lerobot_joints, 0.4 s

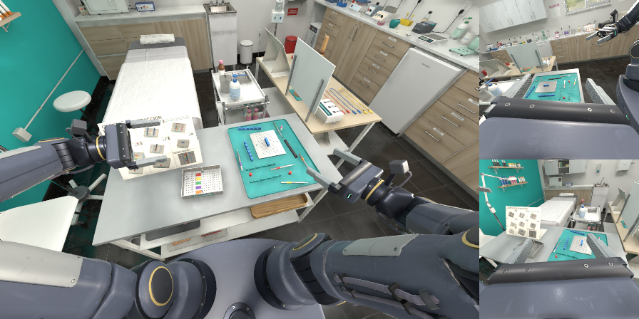R joints 64 -21 -6 140 70 80 42, 303 -293 393, 87 45 -21, 46 -89 2, 110. L joints 11 8 -13 110 63 85 40, 412 177 436, 25 -96 -15, -94 -20 -27, 110. Torso joints 584. Base. Head -8 53. Camera 44 -7 790, 60 -8 -80, -13 -99 0
{"right_j1.pos": 64.0, "right_j2.pos": -20.5, "right_j3.pos": -5.8, "right_j4.pos": 139.8, "right_j5.pos": 69.8, "right_j6.pos": 80.3, "right_j7.pos": 42.1, "right_grip.pos": 100, "left_j1.pos": 11.4, "left_j2.pos": 7.9, "left_j3.pos": -13.2, "left_j4.pos": 109.6, "left_j5.pos": 62.9, "left_j6.pos": 84.6, "left_j7.pos": 40.3, "left_grip.pos": 100, "t1.pos": 584.2, "forward.pos": 0.0, "left.pos": 0.0, "turn_left.pos": 0.0, "pan.pos": -7.7, "tilt.pos": 52.7}

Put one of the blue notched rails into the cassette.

{"right_j1.pos": 64.0, "right_j2.pos": -20.4, "right_j3.pos": -5.9, "right_j4.pos": 139.7, "right_j5.pos": 69.7, "right_j6.pos": 80.4, "right_j7.pos": 42.1, "right_grip.pos": 100, "left_j1.pos": 11.4, "left_j2.pos": 7.9, "left_j3.pos": -13.1, "left_j4.pos": 109.6, "left_j5.pos": 62.9, "left_j6.pos": 84.5, "left_j7.pos": 40.4, "left_grip.pos": 100, "t1.pos": 584.2, "forward.pos": 10.4, "left.pos": -58.7, "turn_left.pos": 11.7, "pan.pos": -7.7, "tilt.pos": 52.7}
